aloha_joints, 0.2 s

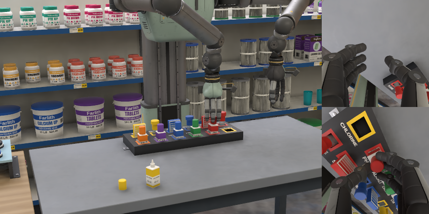R joints 91 -7 -123 109 -58 -10 -135, 302 52 100, 1 1 -100, 92 -38 1, 17, tips 0 -15 143, 23 10 144, 0 20 147, -23 8 144. L joints 92 81 -123 135 -67 -21 -85, 278 354 140, 1 0 -100, 71 -71 1, 36, tips 0 28 145, 23 -26 147, 0 -26 147, -23 -25 147. Torso joints 915. Base. Camera 1908 -711 608, -92 31 -25, 33 94 -3
[1.607, 1.407, -2.148, 2.355, -1.166, -0.366, -1.484, 0.28, 0.000, 0.028, 0.145, 0.023, -0.026, 0.147, 0.000, -0.026, 0.147, -0.023, -0.025, 0.147, 1.581, -0.117, -2.149, 1.903, -1.005, -0.170, -2.354, 0.14, 0.000, -0.015, 0.143, 0.023, 0.010, 0.144, 0.000, 0.020, 0.147, -0.023, 0.008, 0.144, 0.915, 0.000, 0.000, 0.000]

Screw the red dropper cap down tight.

[1.607, 1.408, -2.148, 2.355, -1.166, -0.366, -1.484, 0.28, 0.000, 0.028, 0.145, 0.023, -0.025, 0.146, 0.000, -0.026, 0.146, -0.023, -0.025, 0.146, 1.523, -0.079, -2.092, 1.892, -1.077, -0.201, -1.911, 0.02, 0.000, -0.005, 0.139, 0.023, 0.009, 0.145, 0.000, 0.004, 0.142, -0.023, 0.008, 0.144, 0.915, 0.000, 0.000, 0.000]
